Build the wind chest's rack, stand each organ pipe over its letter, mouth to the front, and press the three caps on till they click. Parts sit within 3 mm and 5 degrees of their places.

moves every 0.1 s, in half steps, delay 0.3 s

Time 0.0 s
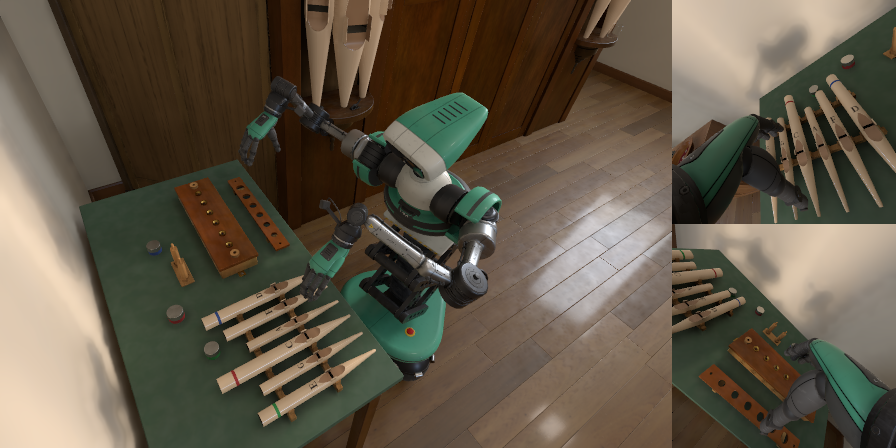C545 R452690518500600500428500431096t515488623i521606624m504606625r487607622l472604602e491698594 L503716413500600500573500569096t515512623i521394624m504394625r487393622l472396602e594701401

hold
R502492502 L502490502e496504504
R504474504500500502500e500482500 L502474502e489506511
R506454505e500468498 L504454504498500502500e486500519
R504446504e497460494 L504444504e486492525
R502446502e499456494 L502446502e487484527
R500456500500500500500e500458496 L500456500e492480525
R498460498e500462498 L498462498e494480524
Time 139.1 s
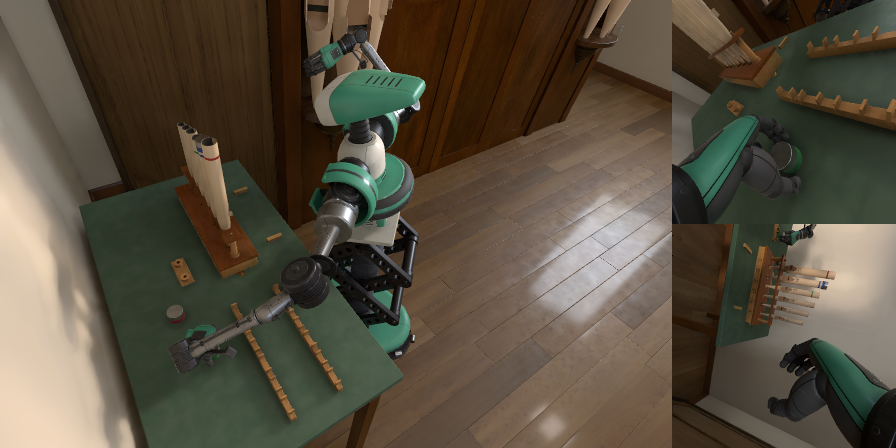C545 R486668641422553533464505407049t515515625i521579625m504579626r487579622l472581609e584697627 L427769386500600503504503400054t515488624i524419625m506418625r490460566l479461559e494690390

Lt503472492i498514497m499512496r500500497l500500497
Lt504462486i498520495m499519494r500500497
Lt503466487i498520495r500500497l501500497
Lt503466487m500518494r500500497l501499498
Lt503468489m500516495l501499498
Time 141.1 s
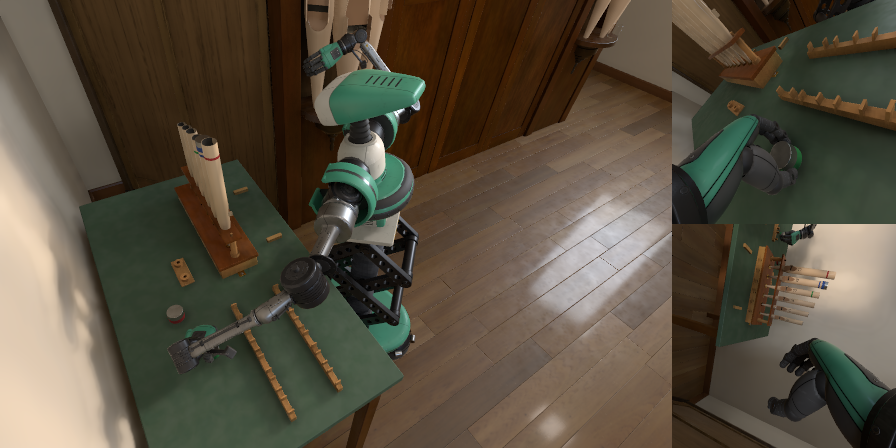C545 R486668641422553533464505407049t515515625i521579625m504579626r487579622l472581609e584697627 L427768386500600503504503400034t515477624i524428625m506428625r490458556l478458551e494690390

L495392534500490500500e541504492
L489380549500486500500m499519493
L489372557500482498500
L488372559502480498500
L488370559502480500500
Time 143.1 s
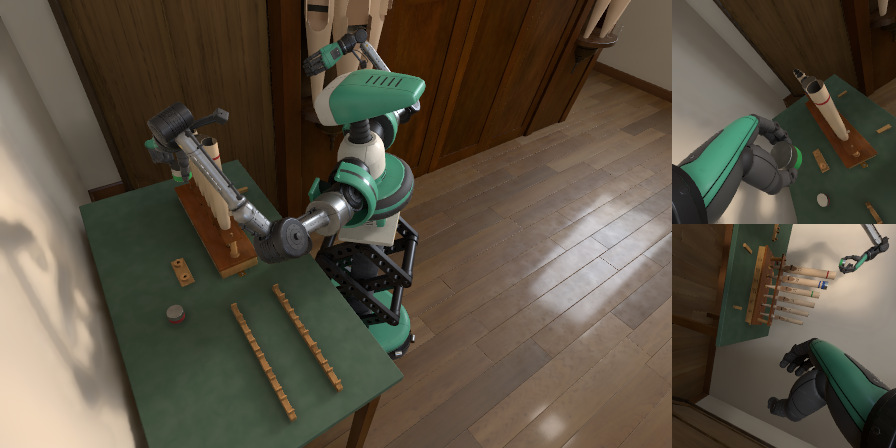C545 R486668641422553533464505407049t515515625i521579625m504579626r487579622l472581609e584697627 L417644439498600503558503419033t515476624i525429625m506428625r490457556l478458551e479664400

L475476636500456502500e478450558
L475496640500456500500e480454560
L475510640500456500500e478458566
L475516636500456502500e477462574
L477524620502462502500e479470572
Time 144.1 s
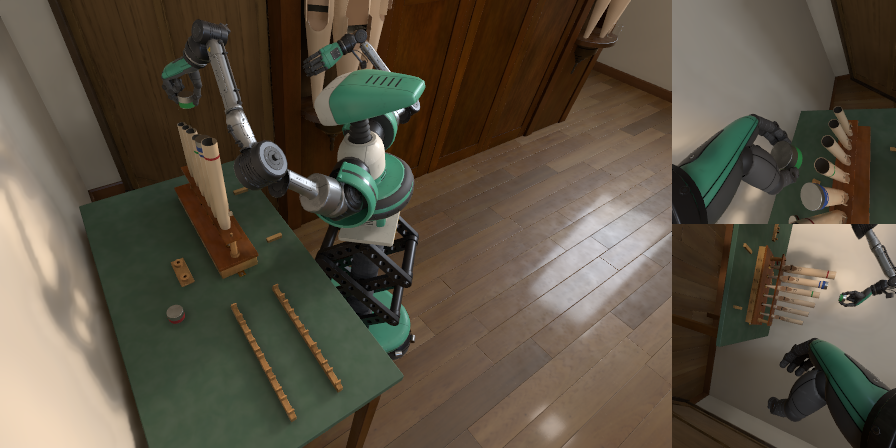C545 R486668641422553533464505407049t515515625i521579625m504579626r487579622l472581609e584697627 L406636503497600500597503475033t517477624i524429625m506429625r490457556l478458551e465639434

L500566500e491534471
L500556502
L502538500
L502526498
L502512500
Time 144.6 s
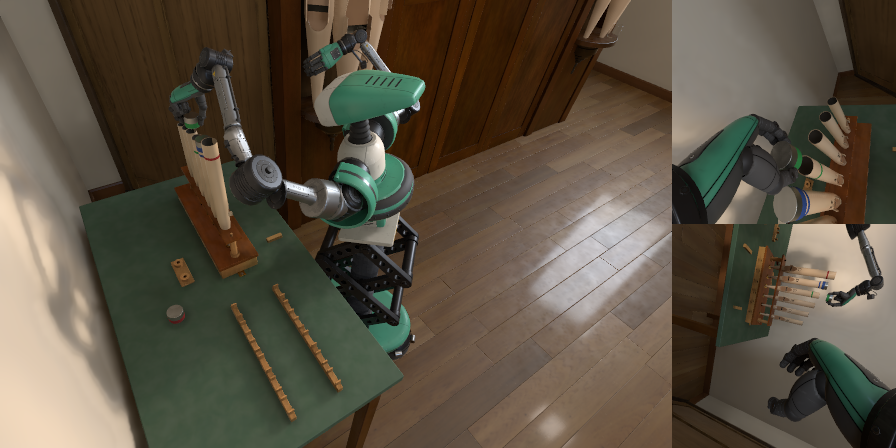C545 R486668640422553533464505407049t515515625i521579625m504579626r487579622l472581609e584697627 L406654504496600500597504478033t516477624i524429625m506429625r490457556l478458551e463645429

L500504500
hold
hold
L502510500
L504522500498500500500
L504526500
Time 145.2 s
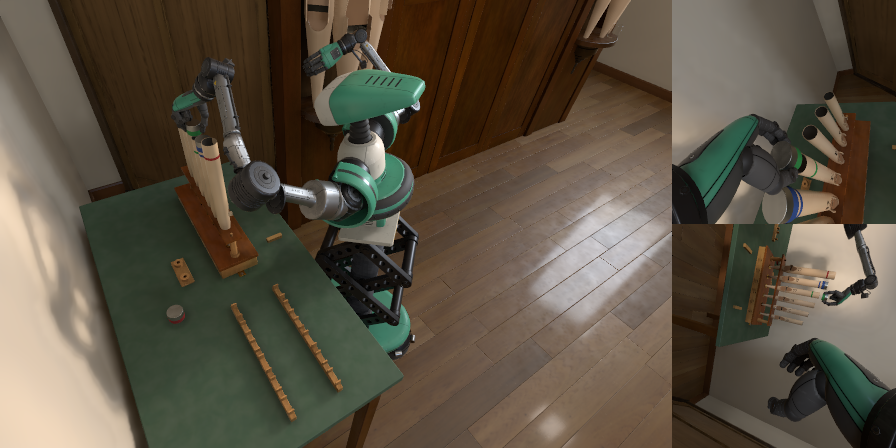C545 R486668641422553533464505407049t515515625i521579625m504579626r487579622l472581609e584697627 L406659504496600500597503478033t516477624i524429625m506429625r490457556l478458551e462648427

L502524500498500500500
L502522500
L500526500t502462485
L498538500
L496536500
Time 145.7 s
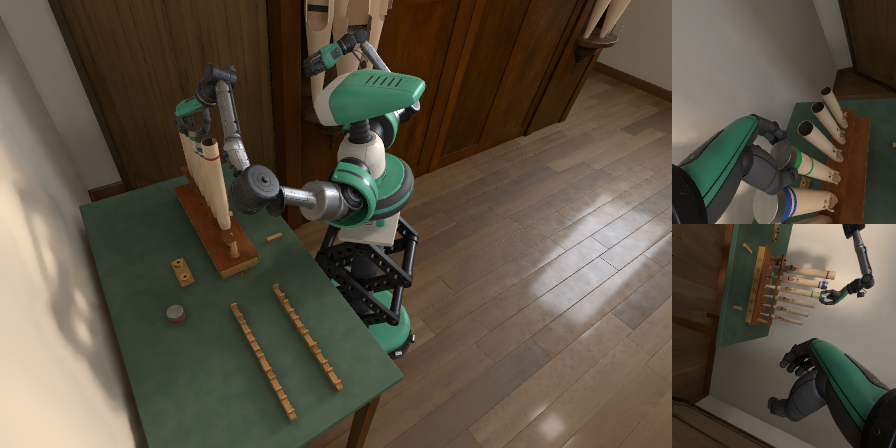C545 R486668641422553533464505407049t515515625i521579625m504579626r487579622l472581609e584697627 L407664504496600499597504478033t516476624i524429625m506429625r490457556l478458551e461650426

L500526500
L502520500
L502520500
L500524500
hold
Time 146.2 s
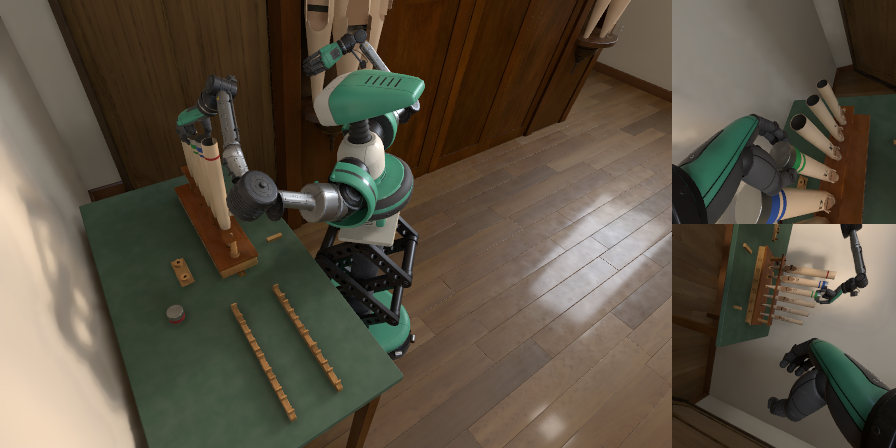C545 R486668641422553533464505407049t515515625i521579625m504579626r487579622l472581609e584697627 L407671504496600499597504478033t514477624i524430625m506429625r490457556l478458551e461653424

L496522498498500498500t506461485i498519495
hold
hold
L496518500t504470490i497515496m500514495
L496516500t501490498i499505499m500505499
L496514500t500501500i499500500m500500501
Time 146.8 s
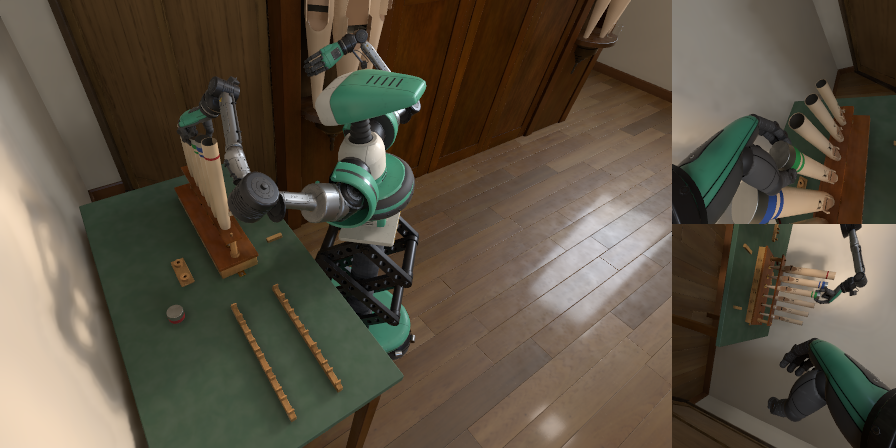C545 R486668641422553533464505407049t515515625i521579625m504579626r487579622l472581609e584697627 L407671505495600500597505478033t514477624i525430625m506429624r490457556l478458551e461654423

L496512500t500501500i500499500m500499500
L498506500t500501500i500498500m500499500
L500494500t500501500i500498500m500498500e504490502
L502472500t501506500i500494500m500494500r500501501l500501501
L502446500t501512500i499489500m500488500r500501502
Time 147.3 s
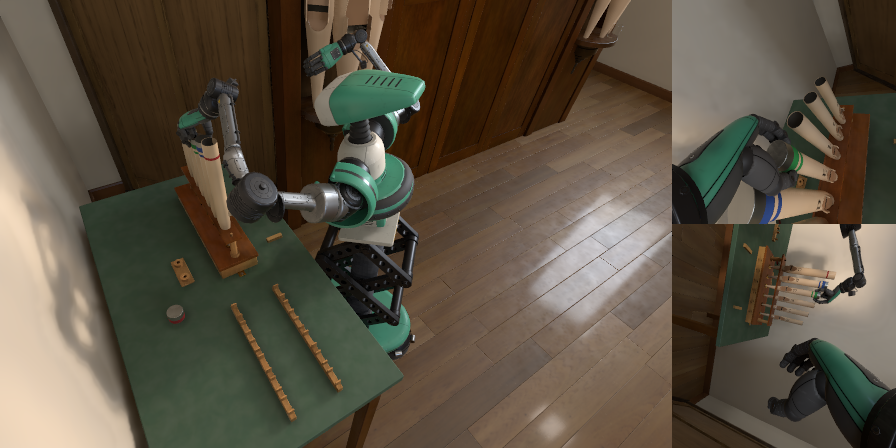C545 R486668641422553533464505407049t515515625i521579625m504579626r487579622l472581609e584697627 L406673505496600499597504478037t513479624i525428625m506427625r490457556l478458551e461654423

L500422500502500500500t501514500i499486500m500486500r500502506l501502505
L500404500t501509500i499491500m500491500r500501504l501501504
L500392500m500497500r500502506l501502504e509456537
L500390496502500500500r500501505l500501504e512454539
L500402480502504500500l500500504e514464527
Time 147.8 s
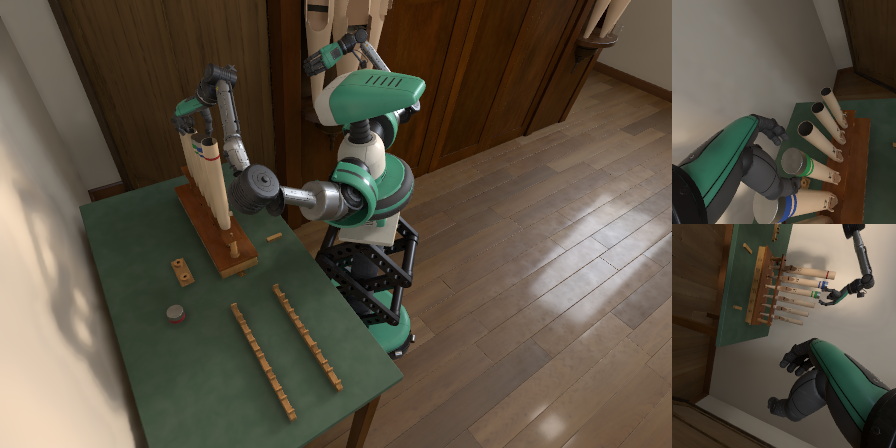C545 R486668641422553533464505407049t515515625i521579625m504579626r487579622l472581609e584697627 L407661505496600500597504478063t514492624i524415625m506414625r490459560l478460554e461650426

L496426457502510500500e512482505
L487478420502516500500r500500501e512516457
L482530390500522500500e512550417
L481560376500526500500e517568403
L483564376500528500500
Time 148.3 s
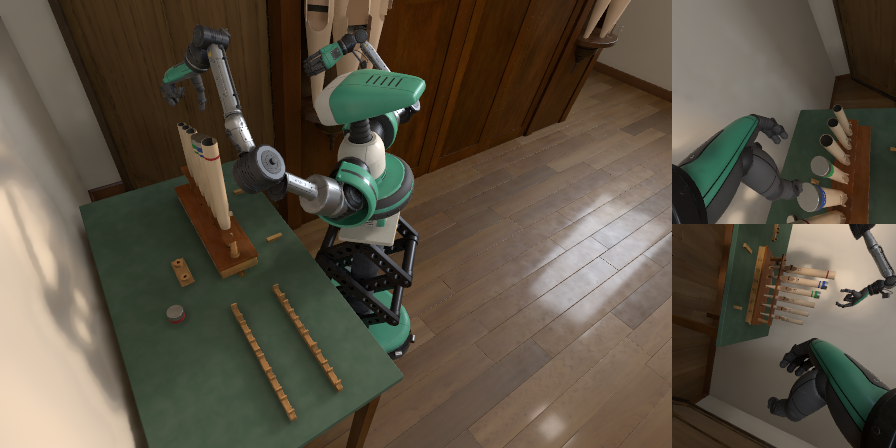C545 R486668641422553533464505407049t515515625i521579625m504579626r487579622l472581609e584697627 L406637499497600501596504473066t515494624i524413625m506412625r490460565l478461559e464641433

L485574384500530498500
L484580394500530500500
L485594402500532500500
L488604411500534500500
L489612421500538500500
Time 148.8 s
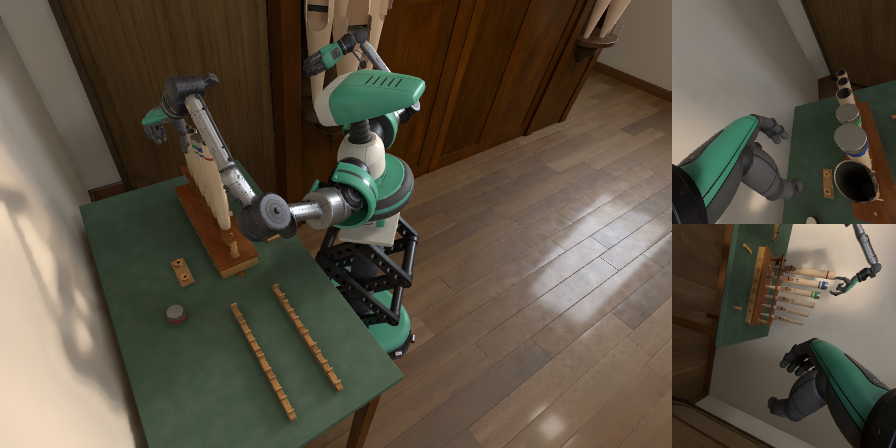C545 R486668640422553533464505407049t515515625i521579625m504579626r487579622l472581609e584697627 L401653468497600502587504450066t515494624i524413625m506412625r490460566l478461560e469657411

L491618429500538500500
L492622435500538500500
L492622439500538500500
L492622439498538500500
L492624439498538500500
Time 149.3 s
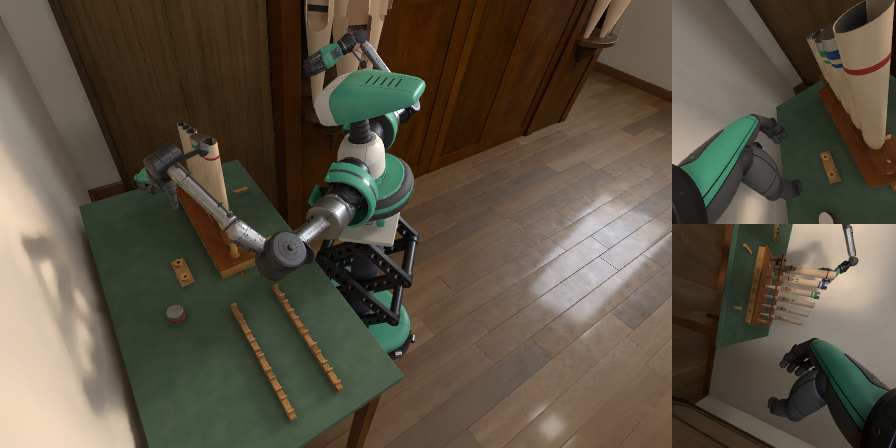C545 R486668640422553533464505407049t515515625i521579625m504579626r487579622l472581609e584697627 L398682447497600503566504425066t515494624i524413625m506412625r490460566l478461560e479675397

L492624439500538500500
L490622439500538500500e490510503
L492620439500538500500e477506510
L491616441500536500500e464508519
L493608447498532502500
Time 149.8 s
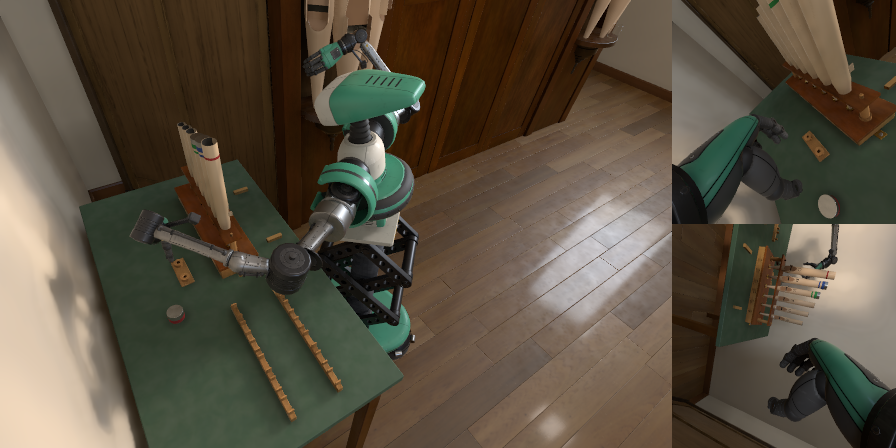C545 R486668641422553533464505407049t515515625i521579625m504579626r487579622l472581609e584697627 L396714431499600504537504407066t515494624i524413625m506413625r490460566l478461560e484682394

L494598457498528502500
L497584468498522500500
L498572478498514500500
L497560488500508502500
L499550494500504502500
